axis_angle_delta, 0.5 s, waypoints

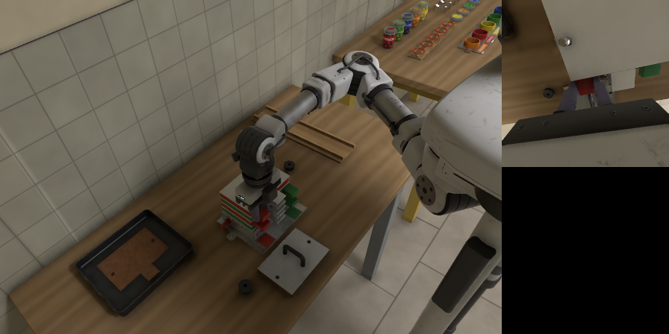R 538 254 118, 0 0 -100, 20 -98 0, 30. Base. Camera 53 582 856, 60 -39 -70, -60 -80 -7

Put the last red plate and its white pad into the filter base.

position: 0.0 0.0 -0.2; rotation: -0.36 -0.93 -0.06 0.3; gripper: 4.4
base: 0.0 0.0 0.0
